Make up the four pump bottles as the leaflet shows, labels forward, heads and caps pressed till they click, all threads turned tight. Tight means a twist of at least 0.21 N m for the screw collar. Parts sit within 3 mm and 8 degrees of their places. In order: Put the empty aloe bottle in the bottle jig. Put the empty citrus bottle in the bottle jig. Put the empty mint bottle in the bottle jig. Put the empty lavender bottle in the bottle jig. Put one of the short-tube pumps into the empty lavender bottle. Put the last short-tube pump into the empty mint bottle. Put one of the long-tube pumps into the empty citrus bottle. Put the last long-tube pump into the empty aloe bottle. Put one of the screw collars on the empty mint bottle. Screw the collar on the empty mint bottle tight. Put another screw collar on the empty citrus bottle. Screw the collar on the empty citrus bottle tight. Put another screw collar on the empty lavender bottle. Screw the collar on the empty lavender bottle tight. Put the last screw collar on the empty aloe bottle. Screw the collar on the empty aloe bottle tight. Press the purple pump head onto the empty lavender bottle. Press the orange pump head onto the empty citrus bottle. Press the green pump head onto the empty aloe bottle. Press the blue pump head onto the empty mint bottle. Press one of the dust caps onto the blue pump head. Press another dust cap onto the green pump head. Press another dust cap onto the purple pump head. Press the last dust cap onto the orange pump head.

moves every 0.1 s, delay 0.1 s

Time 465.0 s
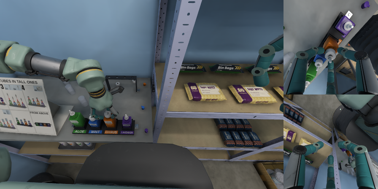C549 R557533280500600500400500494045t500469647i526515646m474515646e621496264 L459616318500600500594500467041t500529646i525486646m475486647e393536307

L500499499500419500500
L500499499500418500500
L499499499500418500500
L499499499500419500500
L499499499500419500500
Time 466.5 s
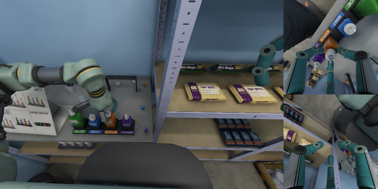C549 R557533280500600500400500494045t500469647i526515646m474515646e621496264 L458616318500600500403500523041t500528646i525486646m475486647e389557306

L500499498500437500500t500499500i499500500m501501500
L500499498500456500500t500495499i494503498m506504498
L500499498500475500500t500490497i488506495m512507495
Lt500482492i479512488m521512488
Lt500487494i484509492m516510491
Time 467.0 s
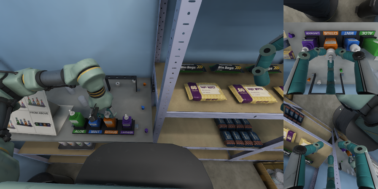C549 R557533280500600500400500494045t500469647i526515646m474515646e621496264 L458616318500600500415500448025t500521645i518490644m483490645e390564306

hold
Li483508491
Lt500487494i483509491m516511491
Li482509491
Li482509490m516511490
Lt500486494m517511490
Li481509490m517512490
L499499499500504500500t500486493m517512489
L499500500500523500500
L500501500500545500500
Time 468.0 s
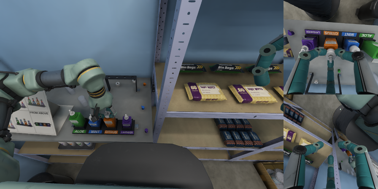C549 R557533280500600500400500494045t500469647i526515646m474515646e621496264 L458616318500600500416500445023t500520645i517490644m484490644e390564306

L500501500500563500500
L500500499500572500500
L500500499500576500500e500476502
L500500499500577500500
L500500499500577500500i483511490m519510489
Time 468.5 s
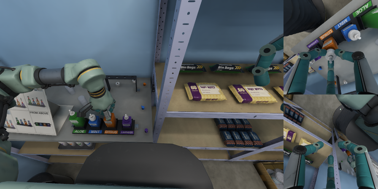C549 R557533280500600500400500494045t500469647i526515646m474515646e621496264 L458616318500600500401500517023t500520645i516489644m483491644e389559306

L500500499500577500500
L500500499500578500500
L500500498500578500500
L500500498500578500500
L500500498500578500500
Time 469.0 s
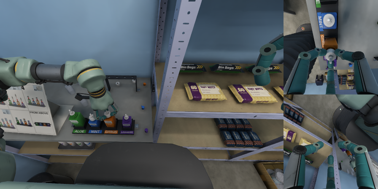C549 R557533280500600500400500494045t500469647i526515646m474515646e621496264 L459616318500600500464500593023t500520644i517490644m483490644e390550307

L500500499500578500500
L500500498500577500500
L499500498500577500500e503480500
L499500498500577500500
L499500499500578500500
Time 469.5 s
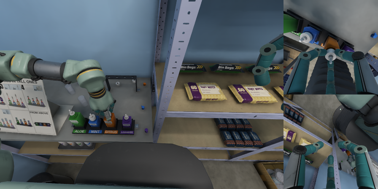C549 R557533280500600500400500494045t500469647i526515646m474515646e621496264 L459616318500600500561500579023t500520645i517490644m484490644e391543307

L500500499500578500500
L499500499500578500500
L499500498500578500500
L499500498500578500500
L499500498500578500500
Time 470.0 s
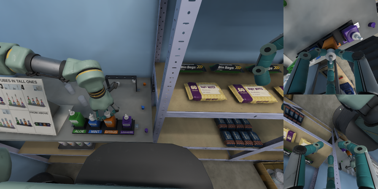C549 R557532280500600500400500494045t500469647i526515646m474515646e620496264 L458616318500600500599500488023t500520644i517490644m484490644e392536307

L500500499500578500500e508482501
L499500499500577500500
L499500499500577501500
L499500499500577501500
L500500499500578501500
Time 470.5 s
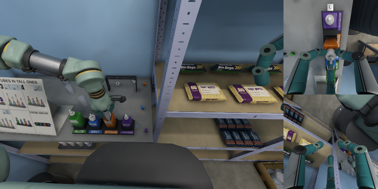C549 R557533280500600500400500494045t500469647i526515646m474515646e620496264 L458616318500600500540500408023t500520644i517490644m483490644e394530307

L500500499500578500500
L499500500500578500500
L499500499500574500500t500489496i486508493m514508493
L499500499500554500500t500496499i495503498m505503498
L500500499500530500500t500501500i501500500m499500500
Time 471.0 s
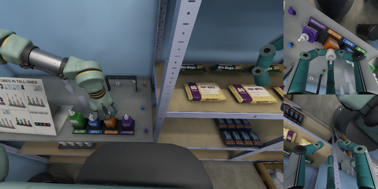C549 R557533280500600500400500494045t500469647i526515646m474515646e620496264 L458617318500600500442500418023t500520645i517490644m483490644e397525307

L500499499500510500500t500502500i502499500m498499500
L500498499500496500500t500503500i503499500m498499500
L499498498500474500500t500503500m499499500
L500498498500451500500m499499500
L500498498500433500500e496510501
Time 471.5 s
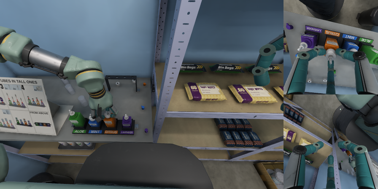C549 R557533280500600500400500494045t500469647i526515646m474515646e621496264 L458616318500600500428500430030t500524645i520488645m480489645e398524307

L500499499500425500500
L500499499500422500500t500499500
L500499499500420500500t500501500i501499500m498499500
L500499499500420500500t500502501i503499501m497498501
L500499499501419500500t500503501i503498501m496498501
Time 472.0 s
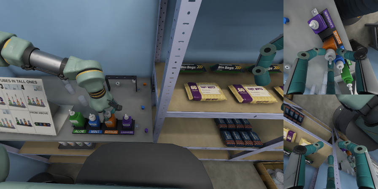C549 R557533280500600500400500494045t500469647i526515646m474515646e621496264 L459616318500600500515500401032t500524645i521488645m480488645e396528307

L500499499501420500500t500503501i503498501m497498501
L500499499501420500500i502499501m498499501
L500499499500420500500t500502501i502499501e496515501
L500499499500419500500
L500499499500419500500m499500500
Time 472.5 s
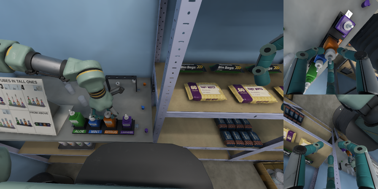C549 R557533280500600500400500494045t500469647i526515646m474515646e621496264 L459616318500600500594500465040t500528646i524486646m476486646e393535307

L500499499501420500500
L500499500501420500500
L499499500501420500500t500496500i497502500m503502500
L499499499500420500500t500496499i497502499m504502499
L499499499500422500500t500490497i489507496m512506496
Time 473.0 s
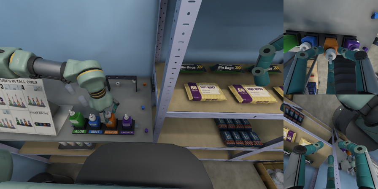C549 R557533280500600500400500494045t500469647i526515646m474515646e621496264 L459616318500600500576500565041t500528647i524486646m475486646e391542307

L500499499500438500500t500498499i498501499m502501499
L500499499500456500500t500493498i492504497m507504497e498508500
L500499499501476500500t500488496i486508494m513508494
Lt500483492i480511489m520512489
L500499499500496500500t500485493
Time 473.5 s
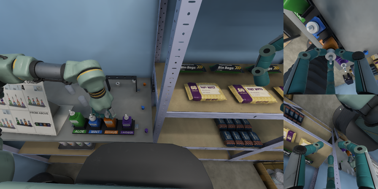C549 R557533280500600500400500494045t500469647i526515646m474515646e621496264 L458617318500600500508500600025t500520645i517490644m483489644e390547307

hold
L500498499m517511490
hold
hold
hold
L500500499500520500500
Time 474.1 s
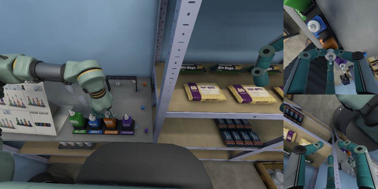C549 R557533280500600500400500494045t500469647i526515646m474515646e621497264 L459617318500600500504500600023t500520645i517491644m483490644e390547307

L500501499500540500500
L500501499500557500500
L500500499500564500500
L500500499500566500500
L500500499500567500500
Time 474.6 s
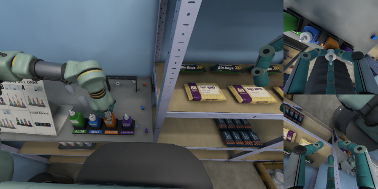C549 R557533280500600500400500494045t500469647i526515646m474515646e621497264 L459617318500600500558500582023t500520645i517490644m483490644e391544307

L500500499500567500500
L500500498500567500500
L500500498500567500500e506484501
L500500498500566500500
L500500499500557500500
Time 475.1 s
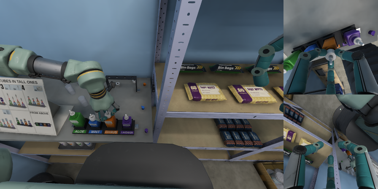C549 R557533280500600500400500494045t500469647i526515646m474515646e621497264 L459617318500600500600500507023t500520645i516490644m483490644e392539307

L500500499500547500500
L499500499500538500500
L499500498500534500500
L499500498500532500500
L500500498500532500500
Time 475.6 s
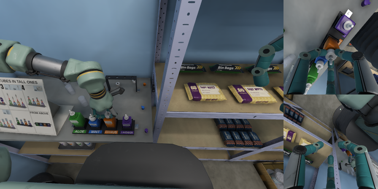C549 R557533280500600500400500494045t500469647i526515646m474515646e621496264 L459617318500600500586500449023t500520645i516490644m483490644e394534307

L500500499500532500500
L500500499500532500500i483511490m518509490
L500500499499531500500
L499500498499531500500
L499500498500531500500
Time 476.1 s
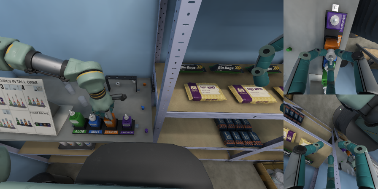C549 R557533280500600500400500494045t500469647i526515646m474515646e621496264 L459617318500600500557500418023t500520645i517490644m483490644e394532307

L500500498500532500500
L500500498500532500500
L499500498500532500500
L499500499500531500500
L499499499500531500500e505492500
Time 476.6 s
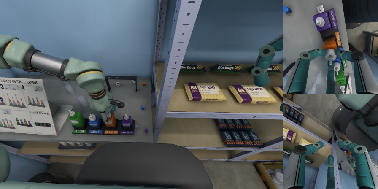C549 R557533280500600500400500494045t500469647i526515646m474515646e621496264 L459617318500600500518500402023t500520645i517490644m483490644e395530307

L499499499500531500500
L499500498500532500500
L499500498500532500500i485513491m520507490
L499500498500531500500
L499500499500526500500i487515491m522505490
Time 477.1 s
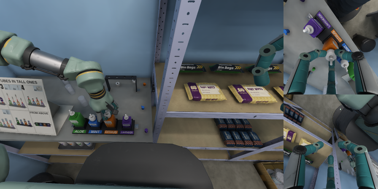C549 R557533280500600500400500494045t500469647i526515646m474515646e620496264 L458617318500600500477500403023t500520645i514488644m481492644e396527307

L499500499500520500500
L499500499500515500500i489517491m524503489
L499500499500512500500
L500499499500511500500i488520490m523501490
L500499498500511500500
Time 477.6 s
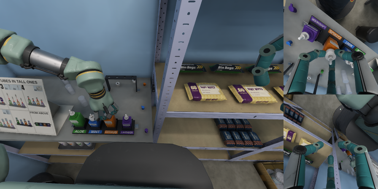C549 R557533280500600500400500494045t500469647i526515646m474515646e621496264 L458617318500600500454500411023t500519645i515486644m482494644e397525307

L500499498500512500500i488522489m522499490
L500499499500499500500
L500499499500496500500i489523489m523497490
hold
Lt499486493i490524489m523496490
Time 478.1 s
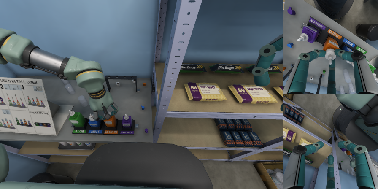C549 R557533280500600500400500494045t500469647i526515646m474515646e621496264 L458617318500600500451500413023t500519645i515486644m482494644e397525307

hold
Lt499488494i487518490m518502492
L500498498t500494497i495507497m506502497
L500497498t500499500i500499501m496504501
Lt500501500i502498501m495504501
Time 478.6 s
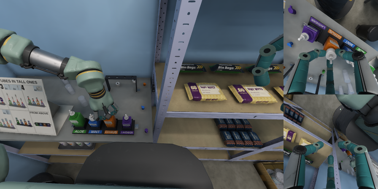C549 R557533280500600500400500494045t500469647i526515646m474515646e621496264 L458617318500600500452500412024t500522645i515487644m486489643e397525307

L500497499t500502499i503498500m496501500
L500496499500498500500t500502499i504498500m495501500
L500494499500494500500t500509500i510497501m490495501
L500488499500484500500i510498502m491494502
L499480499500473500500t500508502m493494502
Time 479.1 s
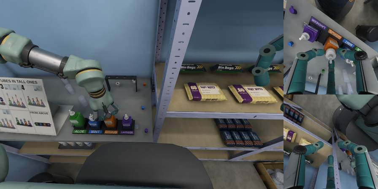C549 R557533280500600500400500494045t500469647i526515646m474515646e621496264 L458616318500600500454500411038t500528645i522483645m476489645e397524307

L499473499500462500500t500504501i505500501
L499467499501455500500m498498501
L492466502500451500500i502500500
L483467506500450500500m499499500
L471475512500450500500
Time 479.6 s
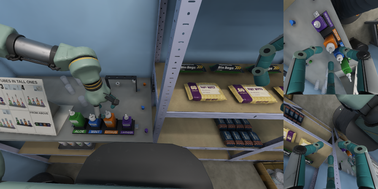C549 R557533280500600500400500494045t500469647i526515646m474515646e621496264 L457605318500600500505500400051t500534646i529483647m471484647e394521303

L461485516500450500500e472500476
L455494519500450500500
L452500520500450500500
L453502520500452500500
L455504519500455500500
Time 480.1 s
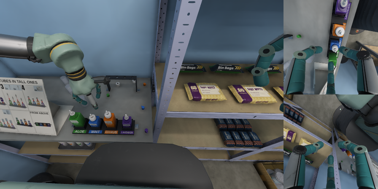C549 R557533280500600500400500494045t500469647i526515646m474515646e621497264 L442601325500600500567500425051t500534646i529483647m471483646e384521294

L462503516500461501500
L469503512500468501500
L479502508501479501500
hold
hold
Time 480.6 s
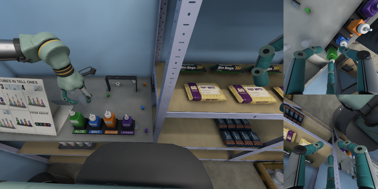C549 R557533280500600500400500494045t500469647i526515646m474515646e621497264 L429603330500600500593500462051t500534646i529483647m471483646e377526287

L499499500500498500500
hold
hold
hold
B499502495
B498506485
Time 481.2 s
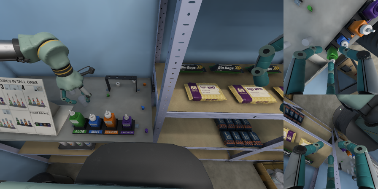C549 R557533280500600500400500494045t500469647i526515646m474515646e621497264 L428603331500600500594500465051t500534646i529483647m471483646e376526287

L500498498 B497510472
B495515460
B494520448
B493523438
B493526431
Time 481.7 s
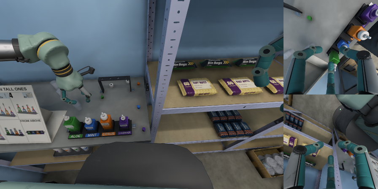C549 R557533280500600500400500494045t500469647i526515646m474515646e620496263 L428603331500600500594500465051t500534646i529483647m471483646e375526286

B492528425
B492530421
B492530420
B492529422
B492528425
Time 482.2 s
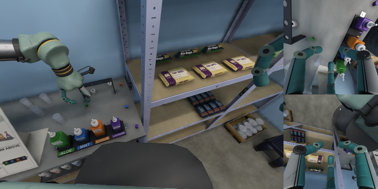C549 R557533280500600500400500494045t500469647i526515646m474515646e621497264 L428603331500600500594500465051t500534646i529483647m471483646e376526287

B492526431
B493523439
B494519448
B496516459
B497511471
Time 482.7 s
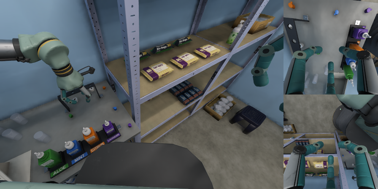C549 R557533281500600501400500494045t500469647i526515646m474515646e621497264 L429603331500600500594500465051t500534646i529483647m471483646e377526287

B498506484
hold
hold
hold
hold
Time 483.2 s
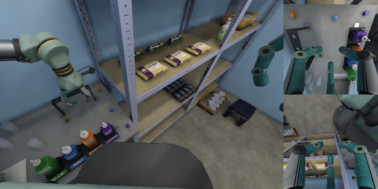C549 R557533280500600500400500494045t500469647i526515646m474515646e621497264 L429603331500600500594500465051t500534646i529483647m471483646e376526287

hold
hold
L500481499501501500500i499501500m501500500
L500462499501503500500t500492498i489507497m511506497
L501440499502504500500t500497500i497502500m503501500
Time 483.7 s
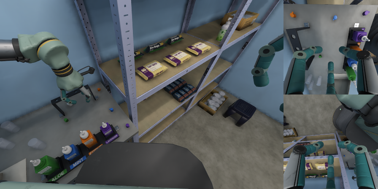C549 R557533280500600500400500494045t500469647i526515646m474515646e621497264 L429602331500600500594500465051t500534646i529483647m471483646e376526287

L500427498501505501500t500493498i491505497m509505497
L498420500502506501500t500484494i481511491m520511491
L494419504502506501500t500498500i497502500m503502500
L480429512502506500500t500505503i508496504m493496504
L466445521501506500500i513492506m487492506
